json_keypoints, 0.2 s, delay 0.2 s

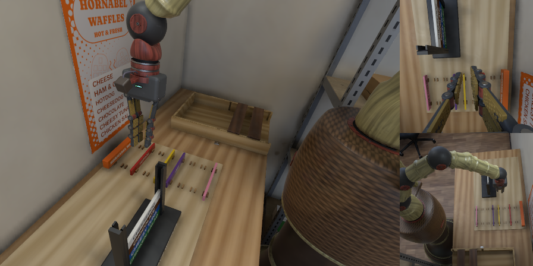R 559 338 217, -4 11 -99, 96 29 -1, 19. Camera 210 656 574, 40 -72 -57, -82 -56 13
{"arm": {"points": [563.6, 324.1, 335.8, 540.0, 332.1, 216.8, 577.3, 343.3, 216.5]}}

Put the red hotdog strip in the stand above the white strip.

{"arm": {"points": [621.8, 267.9, 275.6, 599.1, 275.5, 156.4, 636.4, 286.6, 156.3]}}
